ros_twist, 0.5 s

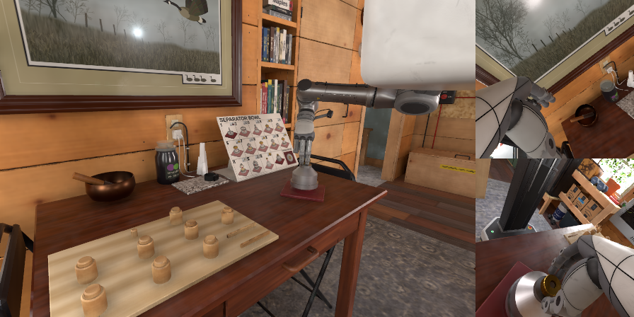R 527 -397 128, 0 1 -100, -51 86 0, 38, tips 14 23 134, 25 77 135, 7 78 135, -11 43 71. L 647 191 603, 0 0 -100, -100 0 0, 104, tips 9 10 133, 25 -112 135, 7 -113 135, -11 -113 131. Camera 25 315 351, 76 -60 -25, -62 -79 0

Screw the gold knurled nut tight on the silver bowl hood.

right_twist: {linear: {x: -0.001, y: 0.000, z: 0.000}, angular: {x: 0.00, y: 0.00, z: 0.04}}
right_gripper: {position: 0.034}
right_thumb: {thumb_x: 0.001, thumb_y: 0.006, thumb_z: 0.000}
right_index: {index_x: 0.000, index_y: -0.006, index_z: 0.000}
right_middle: {middle_x: 0.000, middle_y: -0.006, middle_z: 0.000}
right_ring: {ring_x: 0.000, ring_y: 0.000, ring_z: 0.000}
left_twist: {linear: {x: -0.001, y: 0.001, z: 0.000}, angular: {x: 0.00, y: 0.00, z: 0.00}}
left_gripper: {position: 0.104}
left_thumb: {thumb_x: 0.000, thumb_y: 0.000, thumb_z: 0.000}
left_index: {index_x: 0.000, index_y: 0.000, index_z: 0.000}
left_middle: {middle_x: 0.000, middle_y: 0.000, middle_z: 0.000}
left_ring: {ring_x: 0.000, ring_y: 0.000, ring_z: 0.000}
